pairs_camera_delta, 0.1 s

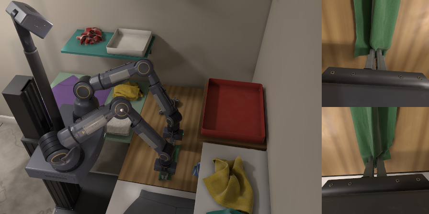R 20 373 1600, -3 71 71, 97 18 -14, 6. L 68 219 1759, -1 71 70, -98 -16 15, 4. Base. Camera 2154, -2 -71 -70

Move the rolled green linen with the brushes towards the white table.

R: position x=-1 y=-4 z=-4 rotation rx=+0.1 ry=+0.4 rz=-0.4 | L: position x=-1 y=-4 z=-4 rotation rx=+0.1 ry=+0.0 rz=+0.0 grip=+1 | base forward=+0 left=+0 turn_left=+0.0
